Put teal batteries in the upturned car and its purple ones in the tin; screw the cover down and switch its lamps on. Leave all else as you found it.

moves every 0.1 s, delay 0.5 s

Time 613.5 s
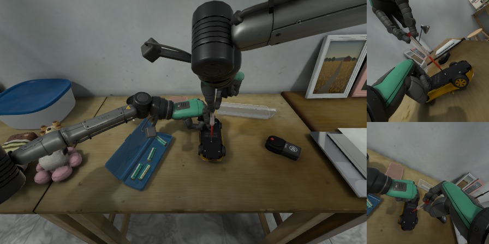C542 R516558331507599509539489592001t515539624i524557626m506554625r490543556l478541551e578491268 L519591343559580504420559495000t521456580i517449625m506456574r490460566l478461560e413558285 E505525

R500502500
hold
R499501502498500499500
R496502505496500496500
R493502506496503495500
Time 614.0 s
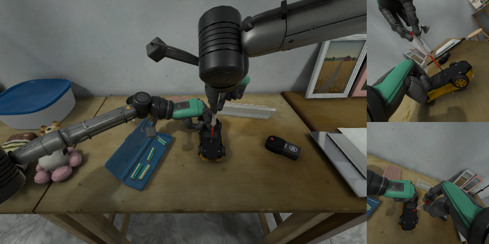C542 R518558330502599514543487589001t515539624i524557626m506554625r490543556l478541551e581491266 L519591343559581504420559496000t521456580i517450625m506456574r490460566l478461560e412558285 E505525

R493502505497507495500
R496502503498507497500
R499502502498501498500
R506502497502497503500
R516502488509497511500e535499483
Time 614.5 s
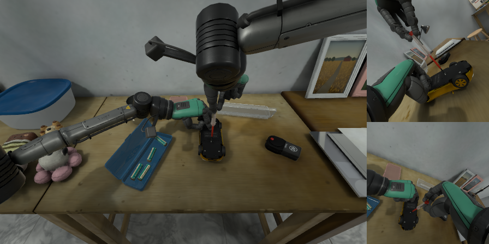C542 R517558331504599512542488590001t515539624i524557626m506554625r490543556l478541551e580491267 L519591343559581504420559495000t521456580i517450625m506456574r490460566l478461560e412558285 E505525

R518502485511500513500
R512502490507503509500
R503502498502499503500
R500502501500490499500 Li499497500
R500502500500488499500
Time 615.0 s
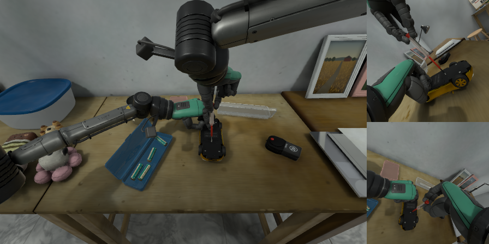C542 R516558331508599509546488588001t515539624i524557626m506554625r490543556l478541551e576491269 L519591343559580504420559495000t521456580i517450625m506456574r490460566l478461560e413558285 E505525

R502502500500495500500
R496502505497501496500
R486501514490502489500
R482501516489500487500
R488502509493498492500e476497510 Li499497500
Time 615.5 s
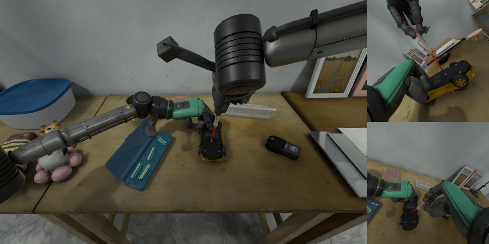C542 R520558328496598519544484589001t515539624i524557626m506554625r490543556l478541551e587491263 L519591343559580504420559495000t521456580i517449625m506456574r490460566l478461560e413558284 E505525

R497502502498499497500
R501501500500504500500
R504501498502506502500
R507501494504503505500
R509501493505501506500
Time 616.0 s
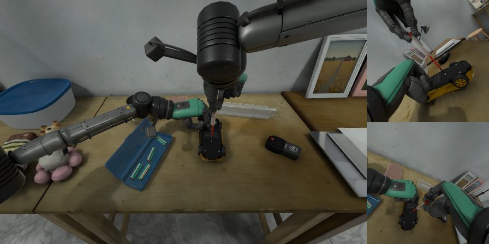C542 R516558331506599510539489592001t515539624i524557626m506554625r490543556l478541551e579491267 L519591343559581504420559495000t521456580i517449625m506456574r490460566l478461560e413558285 E505525

hold
R502501499
hold
R500501500500500500500
hold
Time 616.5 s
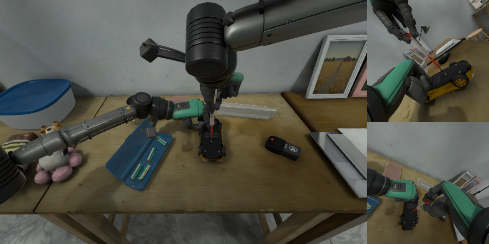C542 R517559331506599510542488590001t515539624i524557626m506553625r490543556l478541551e578490267 L519591343559580504420559495000t521456580i517449625m506456574r490460566l478461560e413558285 E505525

R501501500500497500500
R501501500500494500500
R501501500500490500500
R501501501500486501500
R502501501500482500500e520505491
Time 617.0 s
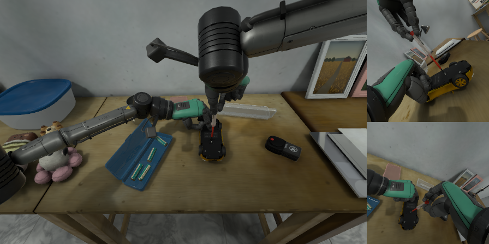C542 R518559330502599513543487590001t515539624i524557626m506553625r490543556l478541551e581490266 L519591343559580504420559495000t521456580i517449625m506456574r490460566l478461560e413558285 E505525

R502501500500479500500
R502501500500476500500m501501500 Li500498500
R502501501500474501500e526512488
R502501502500474500500
R502501501500474500500
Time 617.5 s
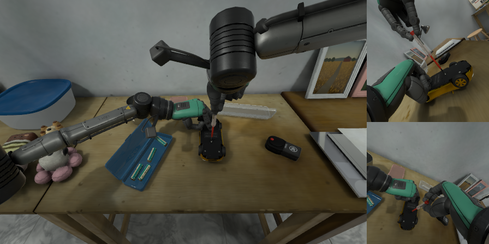C542 R518559330501599514531487594001t515539624i524557626m506553625r490543556l478541551e585492264 L519591343559580504420559495000t521456580i517449625m506456574r490460566l478461560e413558285 E505525

R501501501500473500500t497509497m500502501
R501501502500473501500
R501501502500473501500e514514494 Li499497500
R502500502501473501500
R501500502501473500500
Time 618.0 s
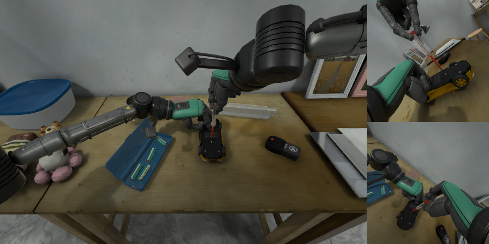C542 R519559330495599513491487599002t518538624i524558626m506552624r490543556l478541551e597496259 L519591343559581504420559495000t521456580i517450625m506456574r490460566l478461560e412558285 E505525

R501500503501474500500
R501500502500474500500t496507498l500501499
R501500502500474501500t496508498i498489496
R501500502500473501500t496507498i498490496
R500500502500473500500t496506498i498491497m501504502e495518513
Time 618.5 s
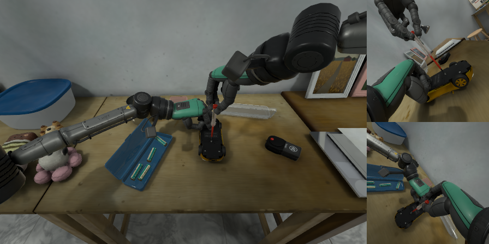C542 R519559330490599509448487585001t518539624i524558626m506552624r490543556l478541551e605503255 L519591343559581504420559495000t521456580i517450625m506456574r490460566l478461560e412558285 E505525

R499500502501473500500
R499500502501474500500
R500500502500474500500i498492497m500501501e485509517
R500500501500474500500t500507498i498491497
R499499501500473500500t500508497
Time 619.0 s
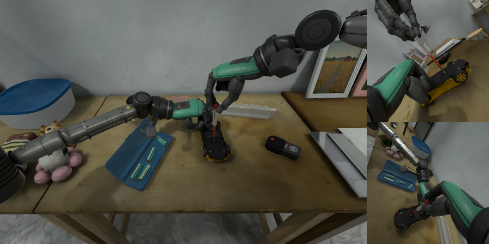C542 R519559331487599504417487553000t518540624i524559626m506551623r490543556l478542551e607514259 L519591343559581504420559495000t521456580i517450625m506456574r490460566l478461560e412558285 E505525

R499501501500474500500i498490496
R500500502500475500500m500500499
R500500502500477500500
R499500501500481500500t501505499i498494498m500501501
R499500500500484500500t502508497i498495498m500498499e481498511
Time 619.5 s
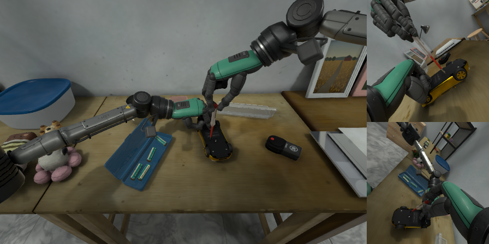C542 R519558331486599499402486511001t514540624i524558626m506553625r490543556l478542551e601519267 L519591343559581504420559495000t521456580i517450625m506456574r490460566l478461560e412557284 E505525

R500500500500488499500t502507498i498496499m500498499
R500500501500491499500i498494498
Rl501499501
hold
hold
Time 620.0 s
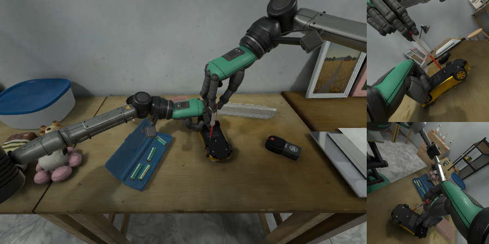C542 R519558332487599493406486470001t514540624i525557625m506553624r490543556l478542551e590523275 L519591343559581504420559495000t521456580i517449625m506456574r490460566l478461560e412558284 E505525

R498490500500500499500
R496481500499502498500
R495479498499510497500
R496485495499521498500
R498490490500533499500e538488476
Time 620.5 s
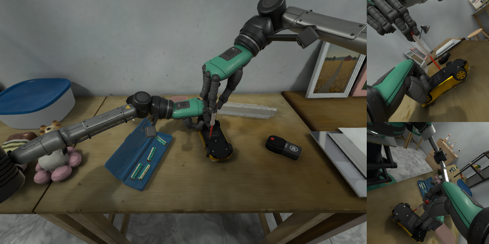C542 R519558332489599492410486458001t515540624i524558626m506553624r490543556l478541551e585522278 L519591343559581504420559495000t521456580i517449625m506456574r490460566l478461560e412557284 E505525

R498494487500541500500t500507498i498492498m500499500e545486467 Li500498500
R497496485500545500500t500508497e541482464
R496497486500545501500t500510496i498491497e533482465
R496497486500544501500m500498499l500501499e524476466
R496497486500544501500e514469469
